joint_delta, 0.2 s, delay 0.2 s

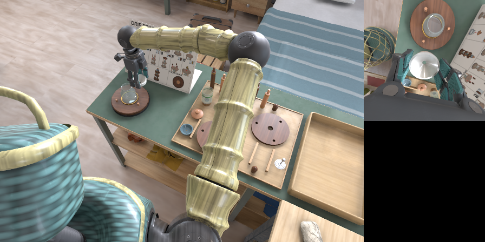R joints 110 21 65 92 109 73 -3, 773 24 227, -1 0 -100, 92 -39 -1, 62. Torso joints 688. Camera 0 -215 1065, 54 3 -84, 3 -100 -2

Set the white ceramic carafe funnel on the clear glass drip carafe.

R468410511389510504485490
